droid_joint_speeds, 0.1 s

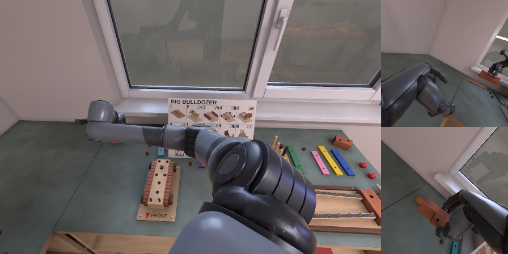R joints 36 43 -35 77 18 -82 81, 679 -387 176, 1 0 -100, 60 -80 1, 38, tips 17 19 123, 26 73 124, 6 73 124, -14 42 57. L joints 24 14 0 69 84 -60 -11, 642 97 135, -12 -88 -46, -97 21 -15, 35, tips 17 -11 123, 27 -81 125, 6 -44 75, -13 -41 67. Torso joints 766. Base. Head -58 42. Camera 95 -71 728, 39 -63 -67, -85 -53 0

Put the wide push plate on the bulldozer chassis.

[-0.36, 0.37, 0.25, 0.79, 0.26, 0.10, -0.52, 0.76, 0.000, 0.000, 0.000, 0.000, 0.000, 0.000, 0.000, 0.000, 0.000, 0.000, 0.000, 0.000, -0.02, 0.00, -0.01, 0.03, -0.01, 0.00, 0.01, 0.63, 0.000, 0.000, 0.000, 0.000, 0.000, 0.000, 0.000, 0.000, 0.000, 0.000, 0.000, 0.000, 0.000, 0.000, 0.000, 0.00, 0.00, 0.00]
